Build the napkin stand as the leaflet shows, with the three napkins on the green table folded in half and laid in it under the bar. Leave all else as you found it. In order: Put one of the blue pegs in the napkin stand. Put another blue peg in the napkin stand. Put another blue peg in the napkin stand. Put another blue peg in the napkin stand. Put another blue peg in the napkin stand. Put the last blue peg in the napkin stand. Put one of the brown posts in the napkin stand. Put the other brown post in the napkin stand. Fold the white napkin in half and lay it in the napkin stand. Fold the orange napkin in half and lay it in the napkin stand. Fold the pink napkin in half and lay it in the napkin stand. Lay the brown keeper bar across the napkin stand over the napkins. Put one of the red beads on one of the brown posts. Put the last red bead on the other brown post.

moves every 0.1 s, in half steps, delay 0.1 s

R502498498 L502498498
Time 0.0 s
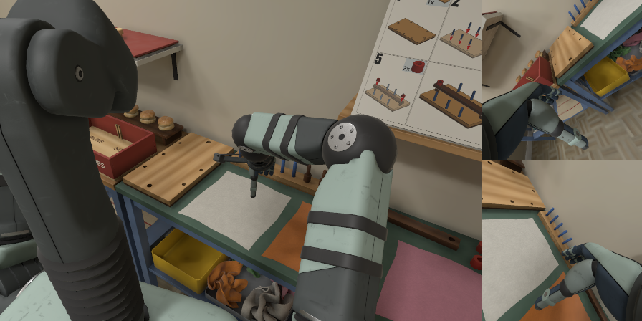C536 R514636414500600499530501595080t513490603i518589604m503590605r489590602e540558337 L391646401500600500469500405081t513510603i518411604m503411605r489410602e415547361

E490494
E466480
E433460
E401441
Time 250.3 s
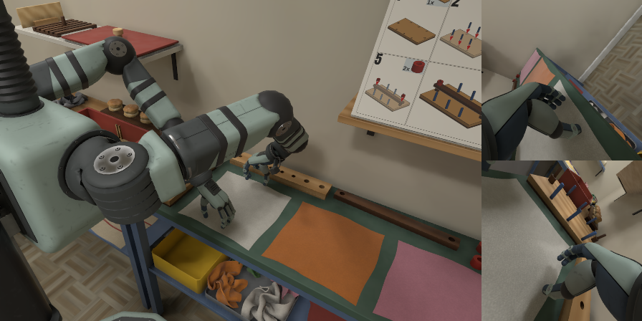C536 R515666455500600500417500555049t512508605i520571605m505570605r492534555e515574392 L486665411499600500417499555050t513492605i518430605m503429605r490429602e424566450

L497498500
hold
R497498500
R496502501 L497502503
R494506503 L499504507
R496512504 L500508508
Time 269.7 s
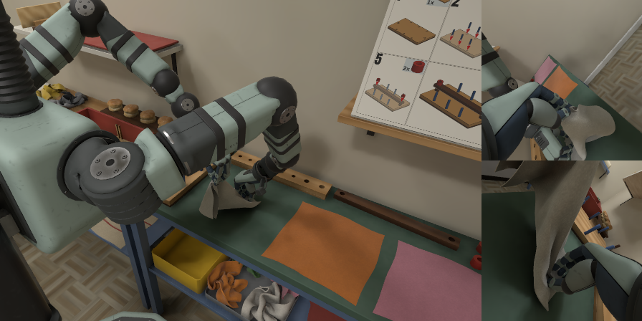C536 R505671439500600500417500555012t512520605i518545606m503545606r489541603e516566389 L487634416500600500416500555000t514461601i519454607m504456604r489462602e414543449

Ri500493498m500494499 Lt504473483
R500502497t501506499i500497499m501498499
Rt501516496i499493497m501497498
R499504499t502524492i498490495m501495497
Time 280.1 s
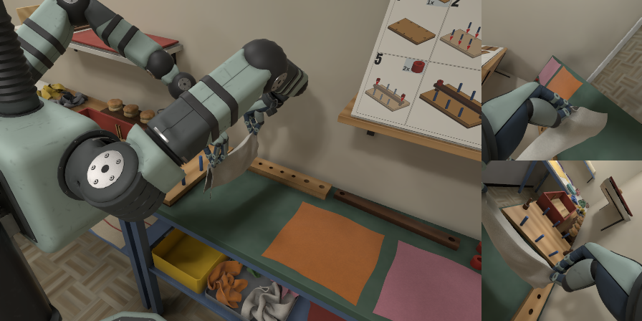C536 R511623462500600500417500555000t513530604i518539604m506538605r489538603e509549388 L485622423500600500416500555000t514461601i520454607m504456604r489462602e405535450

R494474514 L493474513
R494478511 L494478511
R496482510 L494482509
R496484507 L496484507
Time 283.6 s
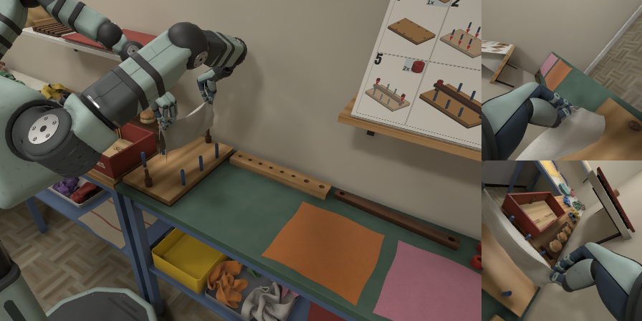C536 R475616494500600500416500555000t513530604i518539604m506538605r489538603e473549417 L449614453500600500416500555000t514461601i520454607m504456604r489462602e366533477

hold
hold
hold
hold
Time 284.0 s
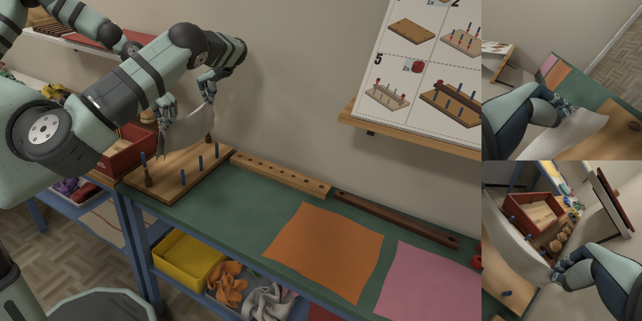C536 R475616494500600500416500555000t513530604i518539604m506538605r489538603e473549417 L449614453500600500416500555000t514461601i520454607m504456604r489462602e366533477

hold
hold
hold
hold
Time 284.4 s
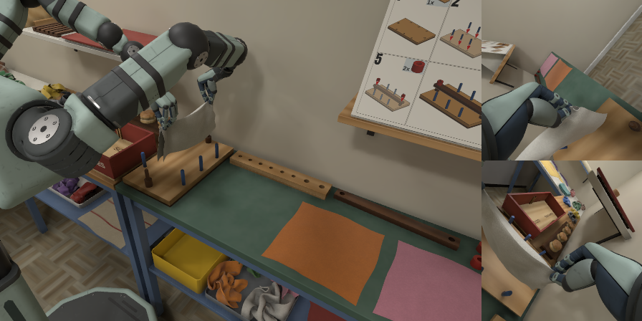C536 R475616494500600500416500555000t513530604i518539604m506538605r489538603e473549417 L449614453500600500416500555000t514461601i520454607m504456604r489462602e366533477

hold
hold
hold
hold
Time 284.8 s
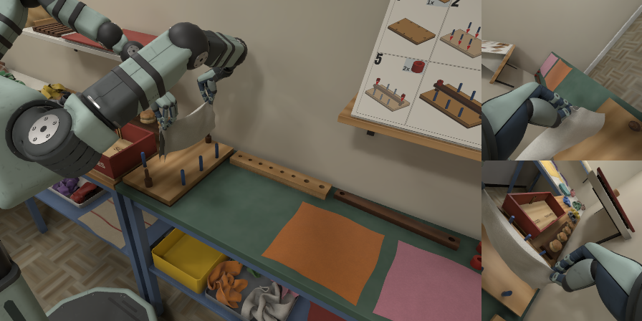C536 R475616494500600500416500555000t513530604i518539604m506538605r489538603e473549417 L449614453500600500416500555000t514461601i520454607m504456604r489462602e366533477

hold
hold
hold
hold
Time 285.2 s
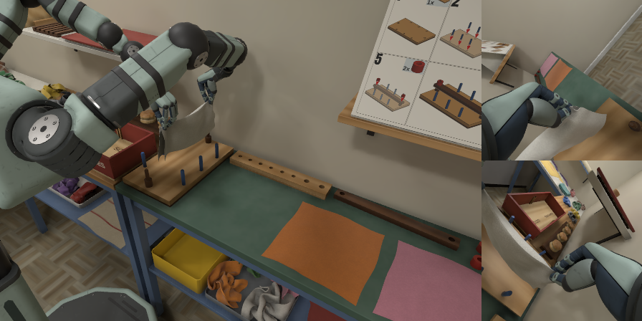C536 R475616494500600500416500555000t513530604i518539604m506538605r489538603e473549417 L449614453500600500416500555000t514461601i520454607m504456604r489462602e366533477

hold
hold
hold
hold
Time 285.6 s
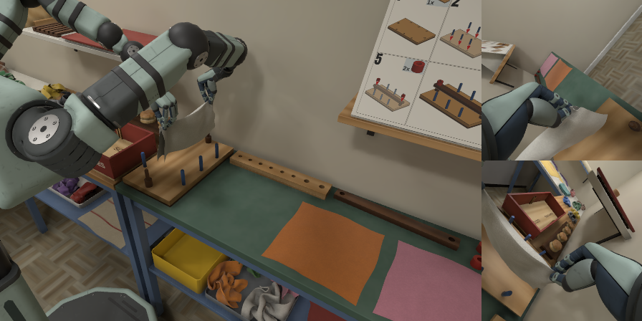C536 R475616494500600500416500555000t513530604i518539604m506538605r489538603e473549417 L449614453500600500416500555000t514461601i520454607m504456604r489462602e366533477

hold
hold
R496502499 L497502500
R497506497 L497508500
R499512499 L499512499
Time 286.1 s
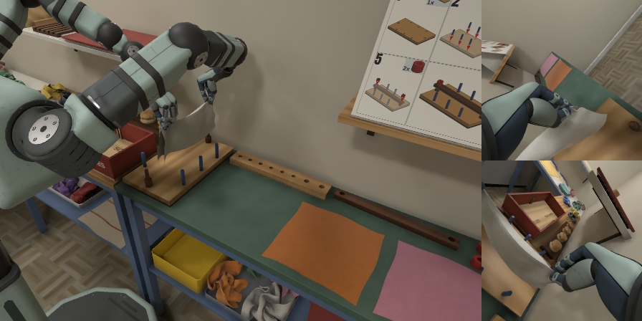C536 R475616494500600500416500555000t513530604i518539604m506538605r489538603e473550417 L449615453500600500416500555000t514461602i520454607m504456604r489462602e367533477

R499518499 L499516499
R499522499 L499522499
R499524499 L499526499
R499524499 L499526499
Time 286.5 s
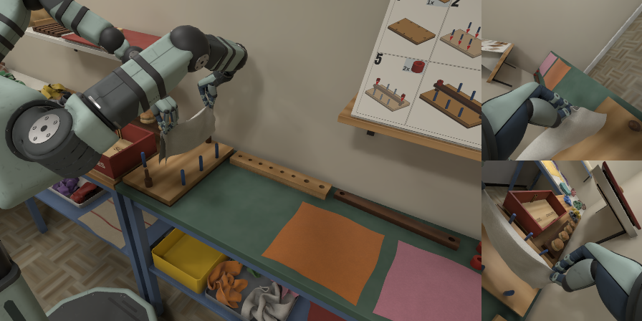C536 R476621494500600500416500555000t513530604i518539604m506538605r489538603e474552418 L449619453500600500416500555000t514461601i520454607m504456604r489462602e369535478

R497526497 L499526499
R497526497 L499526499
R499526499 L499526499
R499526499 L499526499
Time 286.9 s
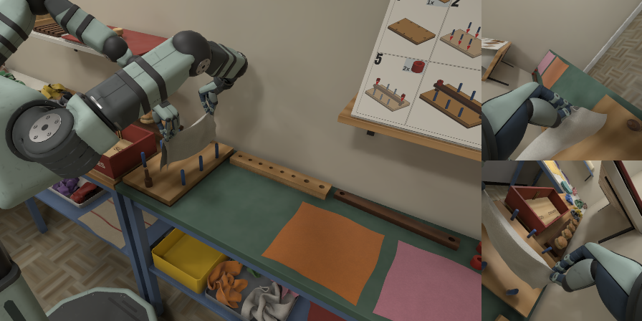C536 R476627494500600500416500555000t513530604i518539604m506538605r489538603e474555419 L449626453499600500416500555000t514461601i520454607m504456604r489462602e371538479

R499526499 L499526499
R497526500 L497526500
R496526499 L496524501
R493524501500502500500 L492524503
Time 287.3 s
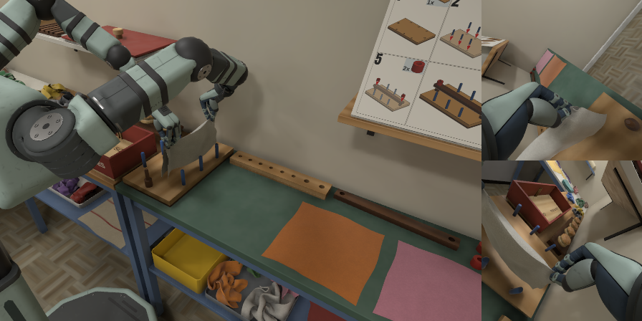C536 R476633494500600500416499555000t513530604i518539604m506538605r489538603e475558420 L450632453500600500416500555000t514461601i520454607m504456604r489462602e374542480

R489524503 L489524503501502501500
R486520506501500501500 L486522506
R484518507503500503500 L483520509501500501500
R480514509503500503500 L480514511503500503500
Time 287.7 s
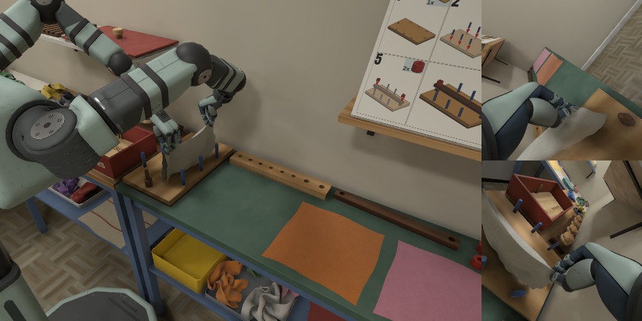C536 R474638495498600501417498555000t513530604i518539604m506538605r489538603e474562422 L447637455499600501417499555000t514461602i520454607m504456604r489462602e374544481

R477510511503500503500 L477510511503500503500
R477510511503500503500 L477510511503500503500
R477510511503500503500 L477510511501500504500
R477510511 L480512511
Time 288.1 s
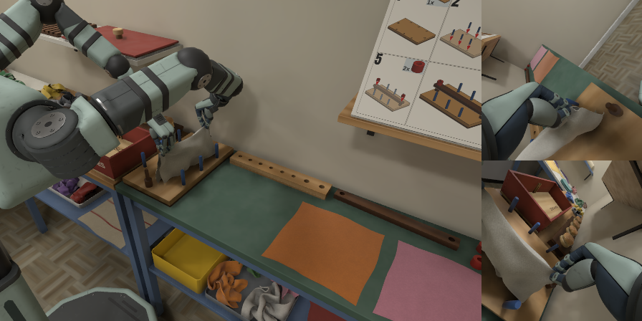C536 R470641498496600503417495555000t513530604i518539604m506538605r489538603e474564424 L443640458496600503417495555000t514461602i520454607m504456604r489462602e373544482

R479514510503500503500 L480514511503500503500
R480514509 L479514510503500503500
R482514510503500503500 L480514509503500503500
R482514510501500504500 L482516510
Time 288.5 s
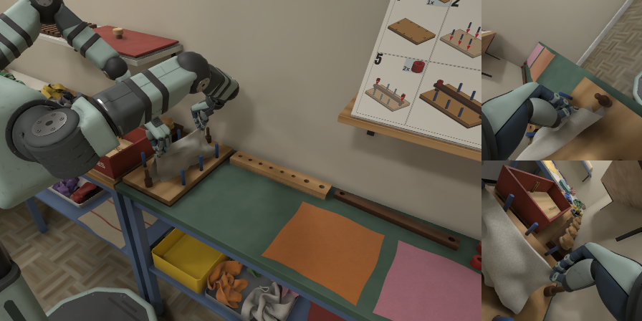C536 R466644501494600504417493555000t513530604i518539604m506538605r489538603e473568426 L439643460494600504417493555000t514461602i520454607m504457604r489462602e372544483

R480516509 L482516510503500503500
R480518509501500501500 L482516510
R483518509503500503500 L480518509500500503500
R483518509 L483520509500500503500
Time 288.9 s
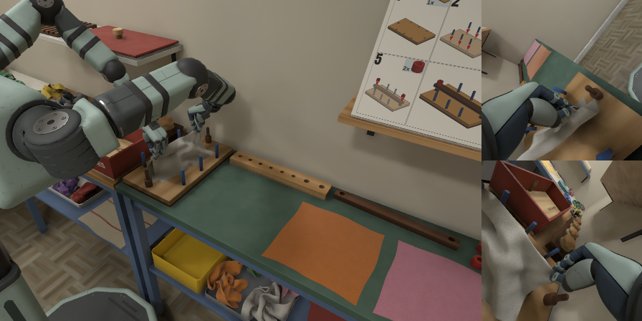C536 R462649503492600505417490555000t513530604i518539604m506538605r489538603e471572428 L435647463492600506417490555000t514461602i520454607m504457605r489462602e371546484

R484518507501500501500 L484520507503500503500
R483520506503500503500 L484520507
R483520506 L484520507501500501500
R486518506 L487520507501500501500e499518513
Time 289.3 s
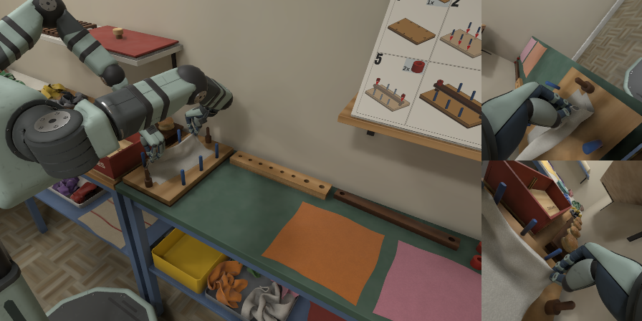C536 R459653505489599507417488555000t513530604i518539604m506538605r489538603e470577429 L432652465490599507417488555000t514461602i520454607m504457605r489462602e372548486

R489518506501500501500 L489518506
R490516504 L490516504501500501500
R492512500 L492514503
R494508500 L493510501
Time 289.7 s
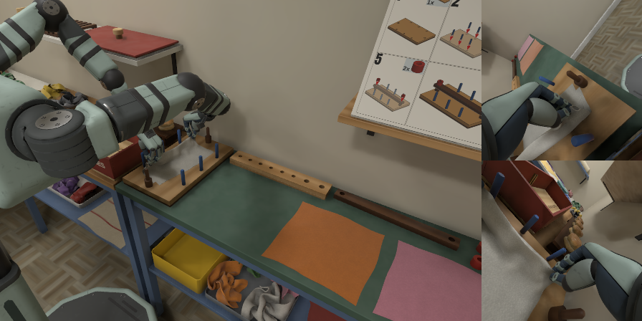C536 R457657507489599507417487555000t513530604i518539604m506538605r489538603e469581431 L430656466489599507417487555000t514461602i520454607m504457605r489462602e372551487

R494506500 L496506501
L497502500
hold
hold
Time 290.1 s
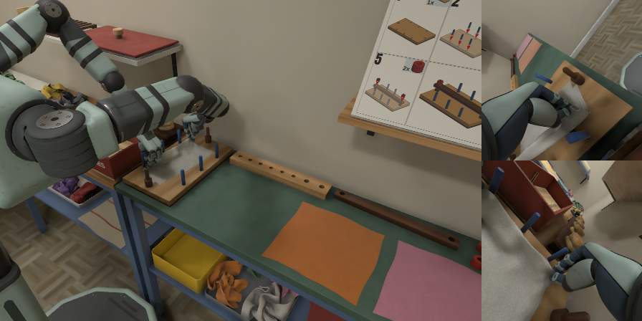C536 R456659507489599507417487555000t513530604i518539604m506538605r489538603e468582431 L429657467489599508417487555000t514461602i520454607m504457605r489462602e372551487

hold
hold
R499498496 L499498496
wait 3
R497494497 L497494500
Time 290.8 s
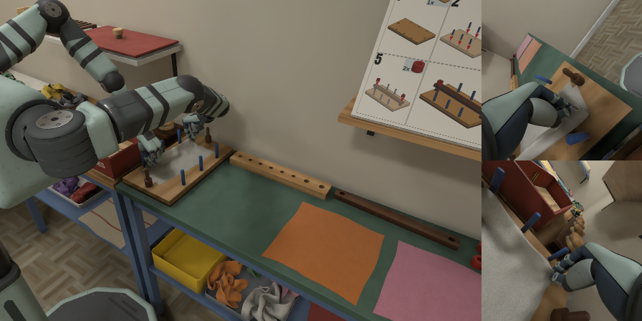C536 R456659507489599507417487555000t513530604i518539604m506538605r489538603e469582431 L429657466489599508417487555000t514461602i520454607m504457605r489462602e372551487

R496488499 L497490500
R496482499500500497500 L497484500499500499500
R494478500497500494500 L497478500496500496500
R493472501496500496500 L496472501497500494500
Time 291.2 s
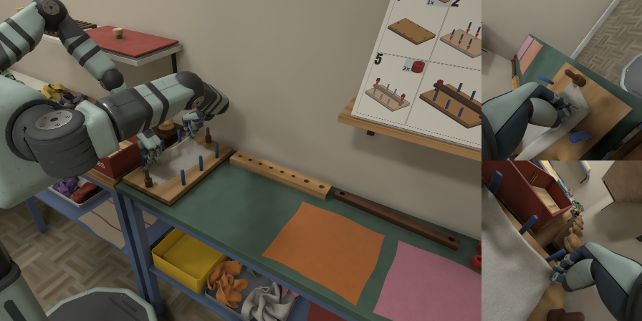C536 R456656507491599506417489555000t513530604i518539604m506538605r489538603e468578431 L429654467490599506417489555000t514461602i520454607m504457605r489462602e370549488

R493468501496500496500 L494470503497500494500
R494466503497500494500 L494468503497500494500
R494466503497500494500 L496466501496500496500
R493466501497500494500 L497466500496500496500
